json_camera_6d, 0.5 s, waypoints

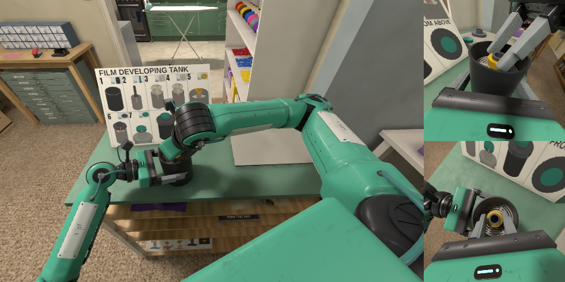R -117 35 537, -39 34 86, 68 -52 51, 36. L -117 74 576, 89 -9 45, 39 66 -64, 98. Camera 1367, 0 -70 -71
{"right": {"position": [-0.117, 0.035, 0.537], "rotation": [-0.622, -0.783, 0.026, 0.680, -0.523, 0.515], "gripper": 0.036}, "left": {"position": [-0.117, 0.074, 0.576], "rotation": [0.240, -0.747, -0.619, 0.395, 0.658, -0.641], "gripper": 0.098}}

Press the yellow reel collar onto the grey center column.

{"right": {"position": [-0.117, 0.043, 0.546], "rotation": [-0.622, -0.783, 0.026, 0.680, -0.522, 0.515], "gripper": 0.023}, "left": {"position": [-0.117, 0.074, 0.576], "rotation": [0.241, -0.747, -0.620, 0.395, 0.659, -0.640], "gripper": 0.086}}
